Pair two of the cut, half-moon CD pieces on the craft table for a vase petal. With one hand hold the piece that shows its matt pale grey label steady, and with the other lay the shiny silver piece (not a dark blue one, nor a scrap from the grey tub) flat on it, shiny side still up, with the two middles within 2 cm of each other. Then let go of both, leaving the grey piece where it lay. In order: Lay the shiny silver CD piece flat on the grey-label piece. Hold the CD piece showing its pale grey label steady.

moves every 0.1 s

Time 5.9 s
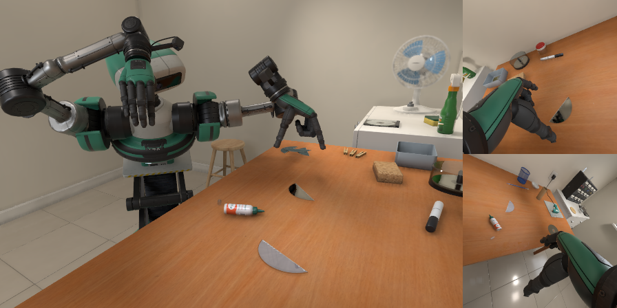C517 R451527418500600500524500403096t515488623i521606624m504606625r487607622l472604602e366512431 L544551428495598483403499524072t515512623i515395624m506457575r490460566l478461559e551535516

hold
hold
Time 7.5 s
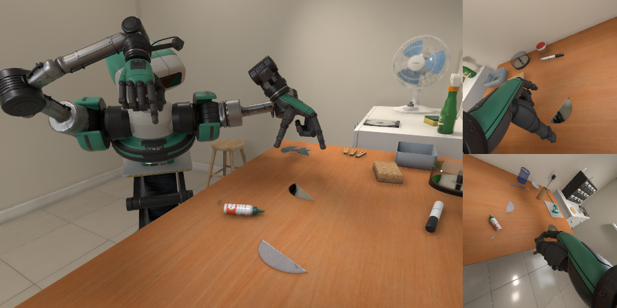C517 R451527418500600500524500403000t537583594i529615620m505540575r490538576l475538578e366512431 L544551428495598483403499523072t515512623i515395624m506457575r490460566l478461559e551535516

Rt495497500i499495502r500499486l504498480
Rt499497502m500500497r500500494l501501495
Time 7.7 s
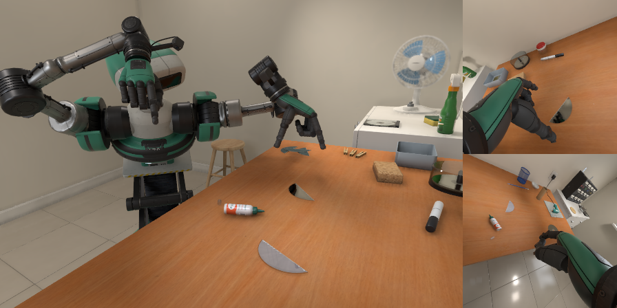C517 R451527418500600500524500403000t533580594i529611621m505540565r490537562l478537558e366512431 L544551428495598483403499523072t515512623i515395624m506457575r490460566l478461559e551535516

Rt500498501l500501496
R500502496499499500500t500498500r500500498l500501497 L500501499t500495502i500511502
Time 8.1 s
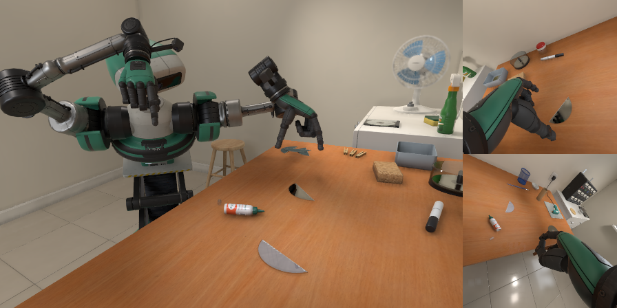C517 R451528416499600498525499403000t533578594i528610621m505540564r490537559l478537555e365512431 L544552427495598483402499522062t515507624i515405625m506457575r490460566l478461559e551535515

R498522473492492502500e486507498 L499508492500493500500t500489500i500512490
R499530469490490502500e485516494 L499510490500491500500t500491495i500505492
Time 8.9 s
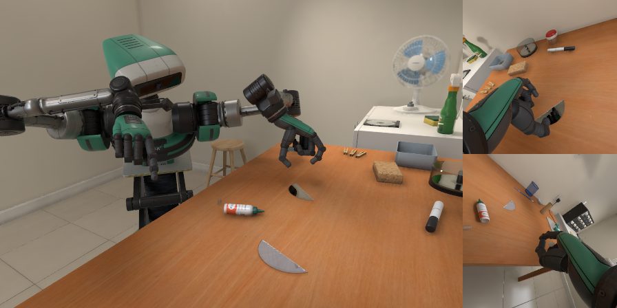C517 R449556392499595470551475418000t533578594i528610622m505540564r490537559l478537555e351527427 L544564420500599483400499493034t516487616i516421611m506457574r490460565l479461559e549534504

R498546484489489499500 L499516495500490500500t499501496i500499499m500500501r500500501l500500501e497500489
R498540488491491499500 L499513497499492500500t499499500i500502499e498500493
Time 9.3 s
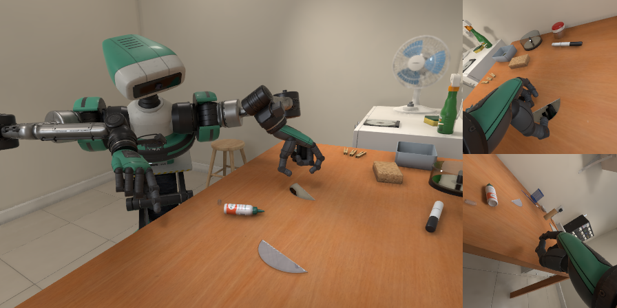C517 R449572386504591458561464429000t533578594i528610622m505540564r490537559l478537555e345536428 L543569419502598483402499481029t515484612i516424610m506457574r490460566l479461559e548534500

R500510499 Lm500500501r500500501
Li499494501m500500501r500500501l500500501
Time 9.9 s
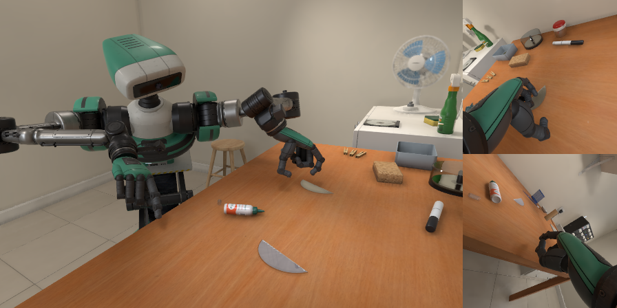C517 R449575386505590457561463430000t533578594i528610622m505540564r490537559l478537555e345538428 L544570419502599483402499481033t515486609i515420611m506456574r490460566l479461559e548535500

L503498503500497500500
L507495506499494500500
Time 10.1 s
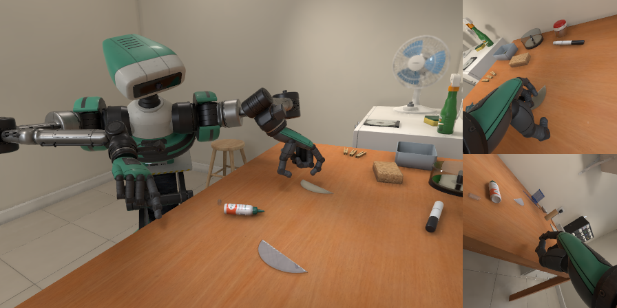C517 R449575386505590457561463430000t533578594i528610622m505540564r490537559l478537555e345538428 L544570419503599483402499479033t515486609i515420611m506456574r490460566l479461559e548535500

L513493510498490500500
L516494513498487500500e502495508
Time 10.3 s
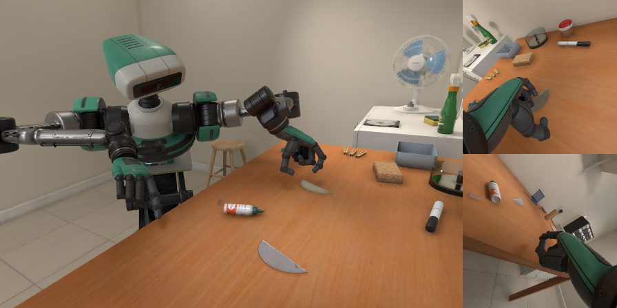C517 R449575386505590457561463430000t533578594i528610622m505540564r490537559l478537555e345538428 L546569420504598482404499473033t515486609i515420611m506456574r490460566l479461559e548535501

L518498515499485500500e502492509
L518502515499485500500e502494510
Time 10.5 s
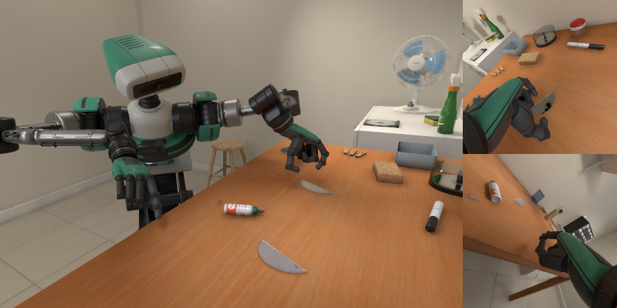C517 R449575386505590457561463430000t533578594i528610622m505540564r490537559l478537555e345538427 L550568423506598481407498463033t515486609i515420611m506456574r490460566l479461559e548533503

L514505512499488500500e502498507
L509507508499492499500e502500505
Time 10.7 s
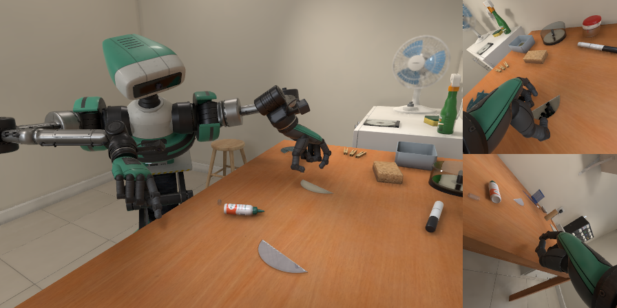C517 R449575386505590457561463430000t533578594i528610622m505540564r490537559l478537555e345538428 L553569426507598481411498455033t515486609i515420611m506456574r490460566l479461559e549533504

L504505504e501501502
Le501501501
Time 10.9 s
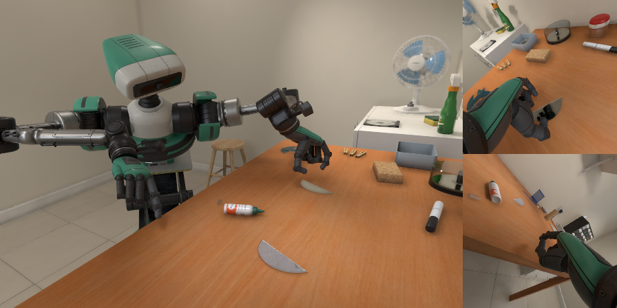C517 R449575386505590457561463430000t533578594i528610622m505540564r490537559l478537555e345538428 L554571427509598481412498452033t515486609i515420611m506456574r490460566l479461559e549533505

hold
hold
hold
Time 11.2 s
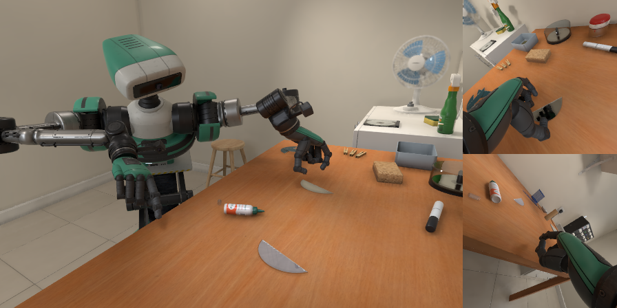C517 R449575386505590457561463430000t533578594i528610622m505540564r490537559l478537555e345538427 L554571427509598481412499452033t515486609i515420611m506456574r490460566l479461559e549533505

hold
L500508500500499500500
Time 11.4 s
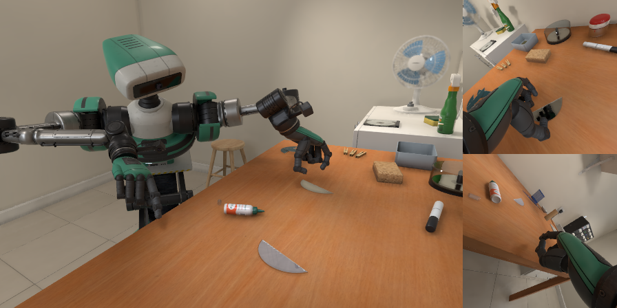C517 R449575386505590457561463430000t533578594i528610622m505540564r490537559l478537555e345538427 L554571427509598481412499452033t515486609i515420611m506456574r490460566l479461559e549533505

L499517500
L499524501
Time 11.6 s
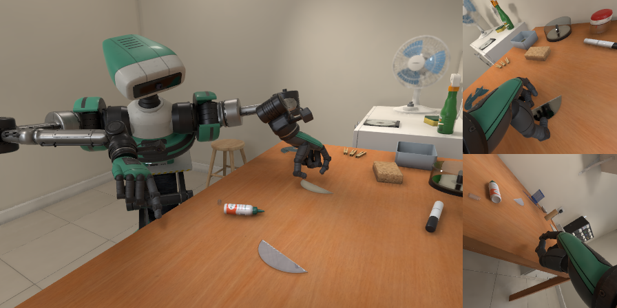C517 R449575386505590457561463430000t533578594i528610622m505540564r490537559l478537555e345538427 L554575427509598481413499451033t515486609i515420611m506456574r490460566l479461559e549534505

L499525501
L500523501
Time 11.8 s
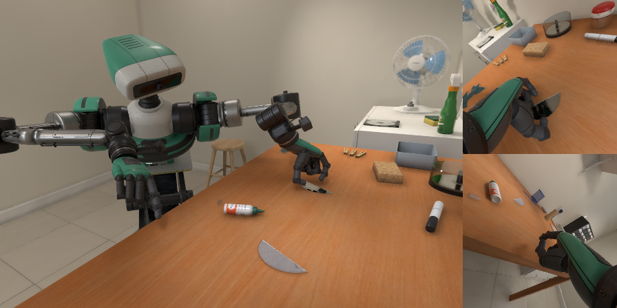C517 R449575386505590457561463430000t533578594i528610622m505540564r490537559l478537555e345538427 L554580427509598481413499451033t515486609i515420611m506456574r490460566l479461559e549536505

L500519500
L500512500
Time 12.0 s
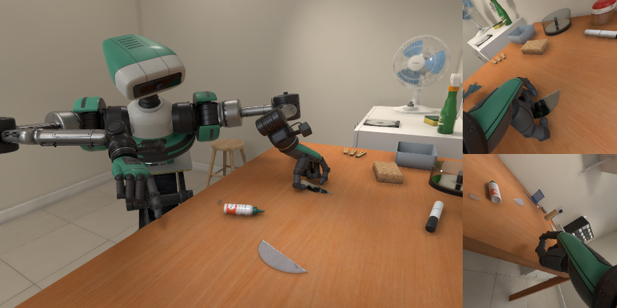C517 R449574386505590457561463430000t533578594i528610622m505540564r490537559l478537555e345538428 L554582427509598481413499451033t515486609i515420610m506456574r490460566l479461559e550537505

L500510500e500499500
L500510500t500501501
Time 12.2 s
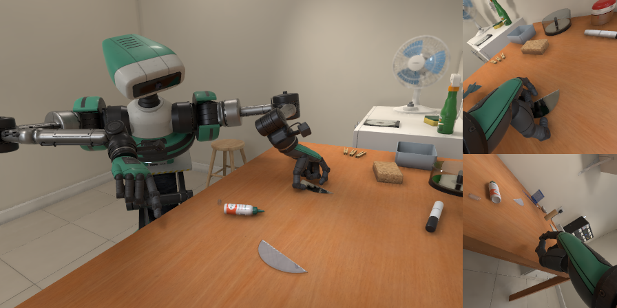C517 R449574386505590457561463430000t533578594i528610622m505540564r490537559l478537555e345538428 L554583427510598480413499452033t516486608i516419609m506456574r490460566l479461559e550536505

L500510500
hold
Li499501502
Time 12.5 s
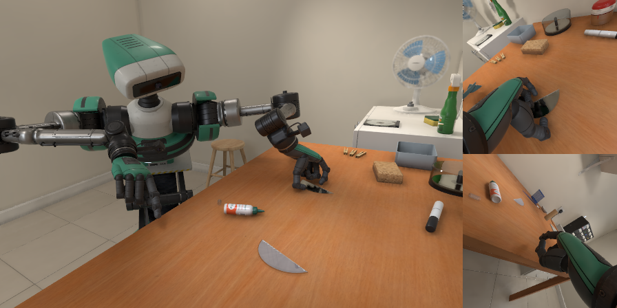C517 R449575386505590457561463430000t533578594i528610622m505540564r490537559l478537555e345538428 L554583427510598480413499452033t516486608i516419609m506456574r490460566l479461559e550536505

Lt499502502
Lt501495498i501506498
hold
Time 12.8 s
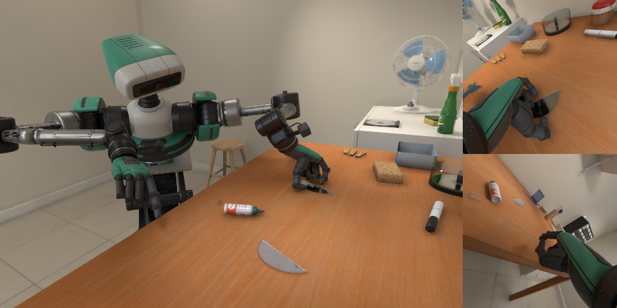C517 R449575386505590457561463430000t533578594i528610622m505540564r490537559l478537555e345538428 L554583427509598481412499452031t516485607i516421608m506456574r490460566l479461559e550536505

hold
Lt500494500i500505501
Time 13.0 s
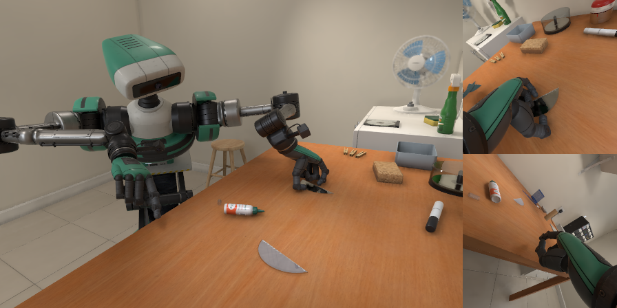C517 R449575386505590457561463430000t533578594i528610622m505540564r490537559l478537555e345538428 L553583427509598480412498452027t517482606i517425607m506456574r490460566l479461559e549536505

L502507500i500504501
R501500500 Li500504501
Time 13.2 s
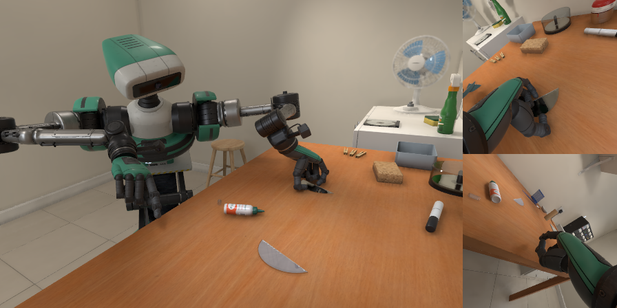C517 R449575386505590457561463430000t533578594i528610622m505540564r490537559l478537555e345538428 L554583427509598480413498451023t517480606i517427607m506456574r490460566l479461559e549536505

Li501504501
Lt499499500i500502501
L501506500t499500500i500502500
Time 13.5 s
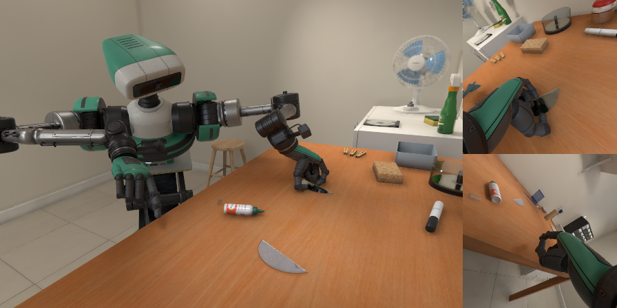C517 R449575386505590457561463430000t533578594i528610622m505540564r490537559l478537555e345538428 L554584427509598481413499451023t517480606i517428607m506456574r490460566l479461559e550536505

Lt499498500i500503500m500500497r500500497l500500497
L500504500l501500497
L500500499t499497500i500504500m500500497r500500497
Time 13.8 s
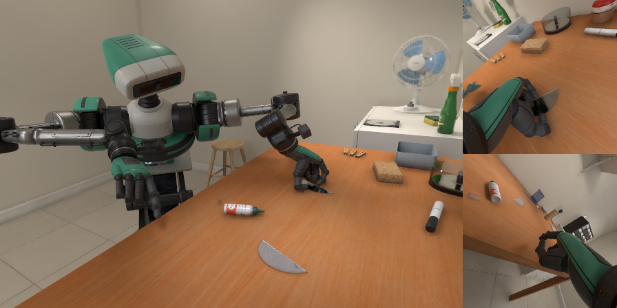C517 R449575386505590457561463430000t533578594i528610622m505540564r490537559l478537555e345538428 L554584427509598481413499451023t517480606i517428607m506456572r490460564l479461557e550536505

L499492495501502501500m500500497r500500497l501499498
L496480488500506500500
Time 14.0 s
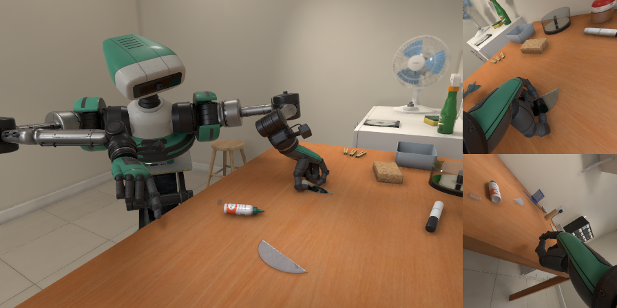C517 R449575386505590457561463430000t533578594i528610622m505540564r490537559l478537555e345538428 L554583426508598481412498452022t517479607i517428608m506456570r490460562l479461556e549536505

L491472477500511500500t500497499m500500497r500500497l500500498
L486471464500516500500t500498499i500503499m500500497r500499498l500500498
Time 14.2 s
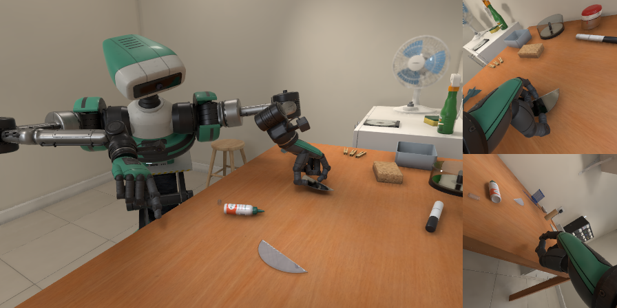C517 R449575386505590457561463430000t533578594i528610622m505540564r490537559l478537555e345538428 L552577422507598481409498458022t517479607i517428608m506456569r490460561l479460555e549534502

R504500499 L483477454500518500500e488484470
R511501497 L481483450500519499500m501500500l500499500e485485469
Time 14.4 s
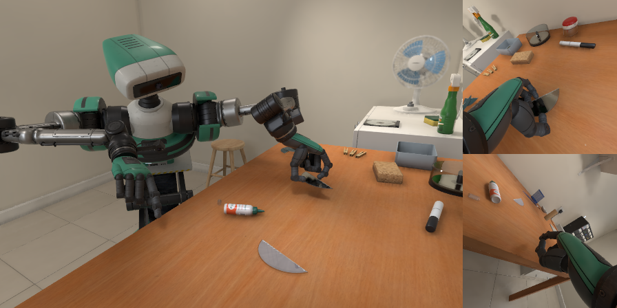C517 R449574386505590457561463430000t533578594i528610622m505540564r490537559l478537555e345538427 L549572413504598480405498470022t517479607i517428608m506456567r490459560l479460554e546531496

R521501495 L480488448499520499500m500500501l500500501e484490469
R530500493 L479491448499520500500e483493469
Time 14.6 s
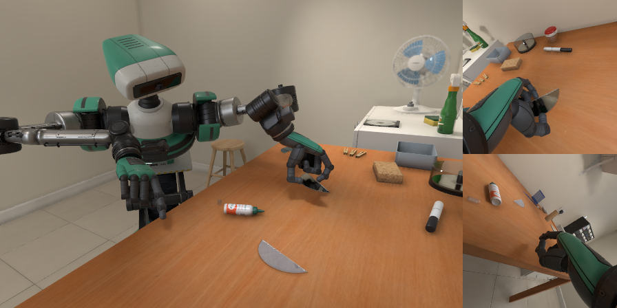C517 R453575385505590457561463430000t533578594i528610622m505540564r490537559l478537555e349538426 L545570403502598480401499483022t517479607i517428608m507456567r490459560l479460554e543529490

R538500492 L478495447499520500500t500497499i501504499e481495469
R543500491 L477497447499520500500m500500499l500500499e479495469
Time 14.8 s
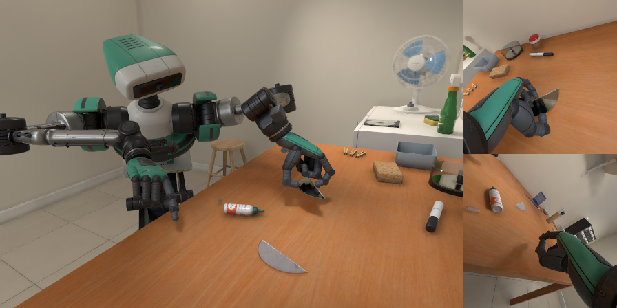C517 R460575383505590458561464430000t533578594i528610622m505540564r490537559l478537555e356538424 L540569393499598480400498496022t517479607i517428608m506456568r490459560l478460555e539527483

R545500490 L476498447499520500500t500496499i501505499m500499498r500499499l500499499
R545500490 L476500448499519500500l500499498
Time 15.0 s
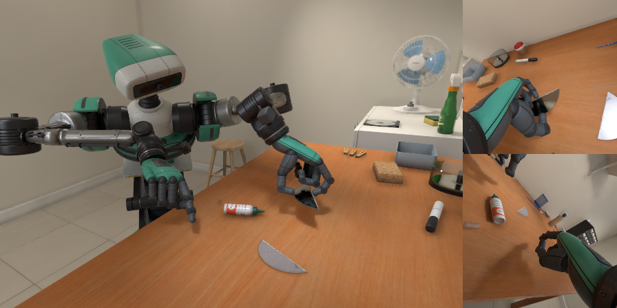C517 R469575381505591458561464429000t533578594i528610622m505540564r490537559l478537555e365538423 L536568382496598480401498510022t517479607i517428608m506456567r490459559l478460554e534527477

R546499489 L475502448499519500500m500500498r499499498
R546499490 L475503449499520500500m500500499
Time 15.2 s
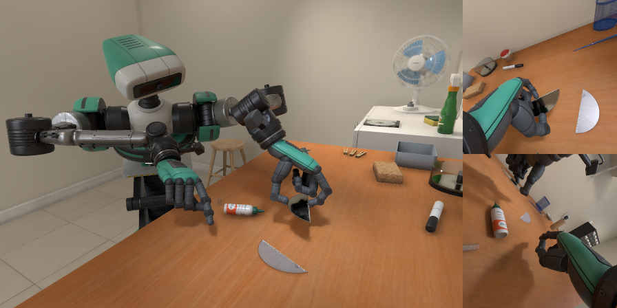C517 R478575379505591458561464429000t533578594i528610622m505540564r490537559l478537555e374538423 L531568372494598481403498523023t517479607i517428608m506455566r490458558l478459553e528528470

R544499490 L473505451499520500500
R541499491 L473508453499519500500
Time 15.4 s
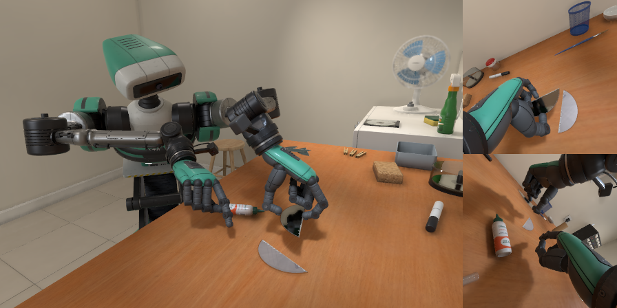C517 R487575377504591458561464429000t533578594i528610622m505540564r490537559l478537555e384538424 L525569362491598482407498536022t517479607i517428608m506456565r490458558l478459552e521529464

R535500492 L474511462498516500500
R527500494 L479513475498513500500
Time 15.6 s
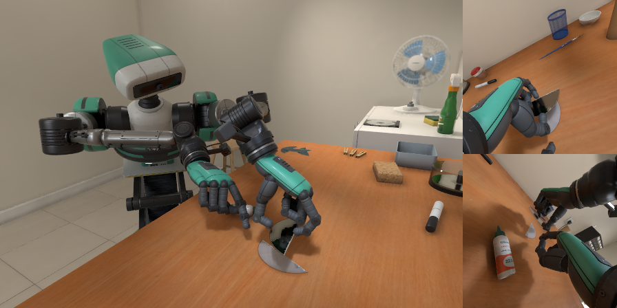C517 R495575375505591458561464429000t533578594i528610622m505540564r490537559l478537555e392539426 L520571354488598483412498547022t517479607i517428608m506456565r489458558l478459552e514531459

R517499496 L486511489499508500500
L494505496
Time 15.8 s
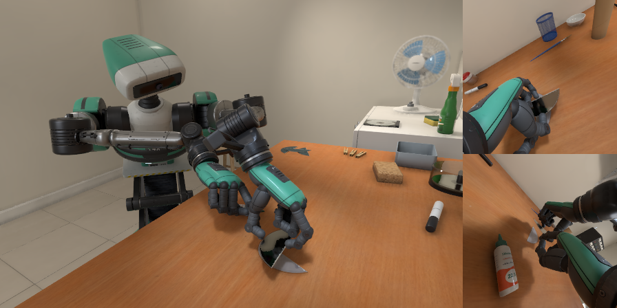C517 R499575374505590458561464430000t533578594i528610622m505540564r490537559l478537555e396539427 L516574351487598484415498553022t517479607i517428608m506456565r489458558l478459552e512533457

R502499500 L498501499t500498499i500504498
L500499500499500500500i500503498m500500501r500500501l501500501
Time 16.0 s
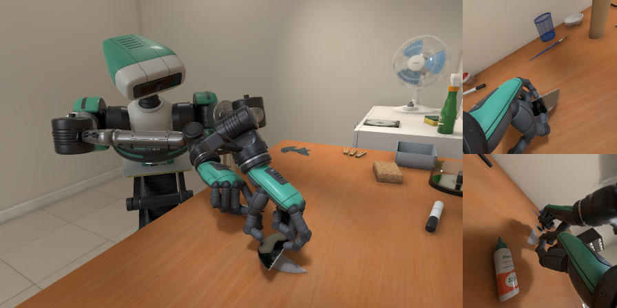C517 R499575374505590457561463430000t533578594i528610622m505540564r490537559l478537555e396539427 L516574351487598483415498553022t517479607i517428608m506456565r489458558l478459552e512533457

Lm500500502r500500502
Ll501501502
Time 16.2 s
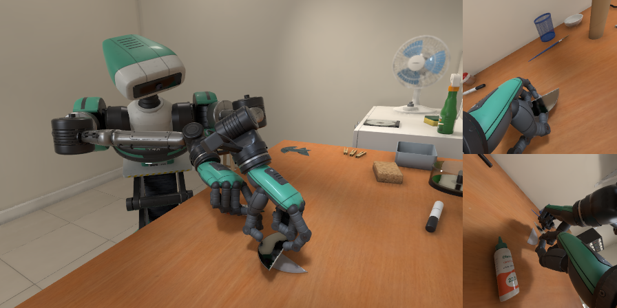C517 R499575374505590457561463430000t533578594i528610622m505540564r490537559l478537555e397539427 L516574351487598483416498553023t517479607i517428607m506456566r490458559l478459553e512533457

Lm500501502
hold
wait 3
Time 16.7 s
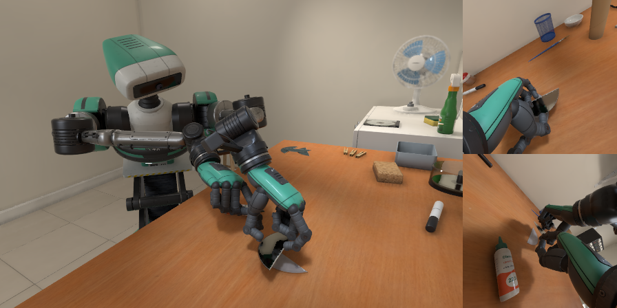C517 R499575374505590457561463430000t533578594i528610622m505540564r490537559l478537555e396539427 L516574351487598483415498553022t517479607i517428607m506457568r490458560l479460554e513533457

R502504498 L500502501
R504509496500499500500 L501505500e500498500
